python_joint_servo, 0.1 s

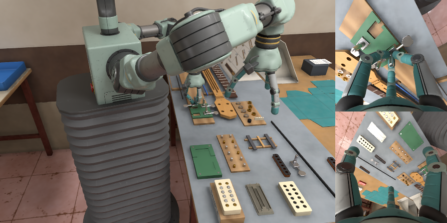R joints -16 122 29 109 -93 108 87, 377 -396 337, 0 0 -100, 0 100 0, 142, tips 0 -82 147, 71 41 147, -71 41 147. L joints 86 29 -102 120 -128 89 -138, 402 70 53, 2 -9 -100, -91 42 -6, 8, tips 0 12 146, 10 -6 146, -11 -5 146. Torso joints 372. Base. Camera -72 -928 709, 26 80 -55, 95 -32 -2
right.servo_j([-0.280, 2.123, 0.513, 1.911, -1.616, 1.883, 1.525])
right.gripper.move(0.142)
right.move_thumb(0.000, -0.082, 0.147)
right.move_index(0.071, 0.041, 0.147)
right.move_middle(-0.071, 0.041, 0.147)
left.servo_j([1.498, 0.498, -1.779, 2.087, -2.240, 1.556, -2.413])
left.gripper.move(0.008)
left.move_thumb(0.000, 0.012, 0.146)
left.move_index(0.010, -0.006, 0.146)
left.move_middle(-0.011, -0.005, 0.146)
torso.move(0.372)
base.move(0.000, 0.000, 0.000)

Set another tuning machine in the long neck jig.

left.servo_j([1.489, 0.503, -1.781, 2.092, -2.251, 1.547, -2.407])
left.gripper.move(0.000)
left.move_thumb(0.000, 0.003, 0.141)
left.move_index(-0.001, 0.002, 0.139)
left.move_middle(0.002, 0.001, 0.139)
